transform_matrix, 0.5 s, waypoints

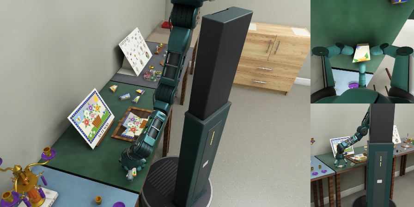R 13 378 9, 0 0 -100, -97 -22 0, 47, tips 0 -32 136, 27 16 136, -28 16 136. Base. Camera -512 751 952, 56 -55 -62, -69 -72 2
matrix: 0.224 -0.975 0.000 0.013 -0.975 -0.224 -0.002 0.378 0.002 0.000 -1.000 0.009; gripper: 0.047; thumb: 0.000 -0.032 0.136; index: 0.027 0.016 0.136; middle: -0.028 0.016 0.136
base: 0.000 0.000 0.000

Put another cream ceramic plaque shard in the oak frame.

matrix: 0.223 -0.975 0.000 0.014 -0.975 -0.223 -0.002 0.378 0.002 0.000 -1.000 0.008; gripper: 0.038; thumb: 0.000 -0.027 0.136; index: 0.023 0.014 0.136; middle: -0.024 0.014 0.136
